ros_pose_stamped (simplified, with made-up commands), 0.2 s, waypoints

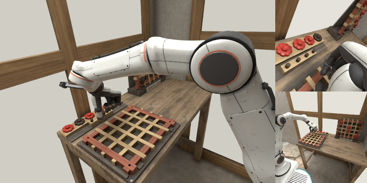R 704 -110 96, 0 2 -100, 29 -96 -1, 9, tips 24 44 155, 25 89 157, 9 61 106, -14 57 94, -31 55 84. Base. Camera 213 332 524, 50 -75 -44, -84 -53 -6
pose: {position: {x: 0.7041, y: -0.1099, z: 0.0955}, orientation: {x: -0.989, y: -0.148, z: -0.003, w: 0.007}}
gripper: {position: 0.0094}
thumb: {thumb_x: 0.0243, thumb_y: 0.0444, thumb_z: 0.1548}
index: {index_x: 0.0248, index_y: 0.0888, index_z: 0.1570}
middle: {middle_x: 0.0088, middle_y: 0.0614, middle_z: 0.1055}
ring: {ring_x: -0.0140, ring_y: 0.0567, ring_z: 0.0941}
little: {little_x: -0.0307, little_y: 0.0554, little_z: 0.0843}
base: {forward: 0.0000, left: 0.0000, turn_left: 0.000}

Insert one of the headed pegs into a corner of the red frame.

pose: {position: {x: 0.7404, y: -0.1067, z: 0.0905}, orientation: {x: -0.975, y: -0.221, z: -0.011, w: -0.010}}
gripper: {position: 0.0095}
thumb: {thumb_x: 0.0242, thumb_y: 0.0444, thumb_z: 0.1550}
index: {index_x: 0.0248, index_y: 0.0885, index_z: 0.1569}
middle: {middle_x: 0.0086, middle_y: 0.0620, middle_z: 0.1055}
ring: {ring_x: -0.0148, ring_y: 0.0568, ring_z: 0.0937}
little: {little_x: -0.0299, little_y: 0.0563, little_z: 0.0839}
